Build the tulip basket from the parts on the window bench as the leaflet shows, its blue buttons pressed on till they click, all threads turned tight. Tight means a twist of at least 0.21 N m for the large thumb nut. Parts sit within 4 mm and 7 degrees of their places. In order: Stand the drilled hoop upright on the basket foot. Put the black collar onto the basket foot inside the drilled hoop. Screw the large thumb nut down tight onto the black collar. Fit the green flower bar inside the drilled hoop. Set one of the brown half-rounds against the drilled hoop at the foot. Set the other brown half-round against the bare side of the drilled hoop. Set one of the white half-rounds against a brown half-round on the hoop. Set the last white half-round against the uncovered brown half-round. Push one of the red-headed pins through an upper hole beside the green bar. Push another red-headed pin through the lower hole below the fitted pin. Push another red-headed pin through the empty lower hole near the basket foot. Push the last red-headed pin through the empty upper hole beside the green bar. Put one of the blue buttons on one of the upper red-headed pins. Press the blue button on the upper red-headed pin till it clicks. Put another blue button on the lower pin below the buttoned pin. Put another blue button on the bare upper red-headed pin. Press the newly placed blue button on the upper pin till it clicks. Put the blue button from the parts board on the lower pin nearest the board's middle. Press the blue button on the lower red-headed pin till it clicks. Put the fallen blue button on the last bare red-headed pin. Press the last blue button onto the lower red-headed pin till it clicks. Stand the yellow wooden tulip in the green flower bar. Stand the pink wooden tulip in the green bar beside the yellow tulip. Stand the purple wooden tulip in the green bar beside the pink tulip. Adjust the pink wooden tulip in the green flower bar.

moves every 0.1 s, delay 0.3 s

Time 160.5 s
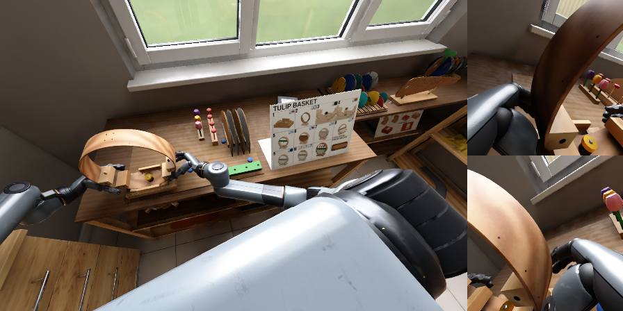C556 R439639330410537479477500597088t517496624i528600625m506600625r483600621e569613285 L390637318582554519523500403091t517507624i528400625m506400625r487460567e384575210 E475556

Lt501498501
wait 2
R500500501t501500500
hold
Rt500499500
hold
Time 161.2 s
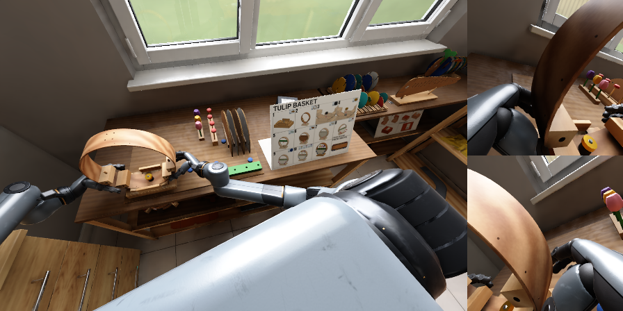C556 R439639330410538479477500597089t517494624i528600625m506600625r483600621e569613285 L390637318582554519523500403089t517505624i528400625m506400625r487460567e384575210 E475556

Lt500500499
hold
Rt500501501 Lt499501500
hold
Rt500502501 L499500499
hold
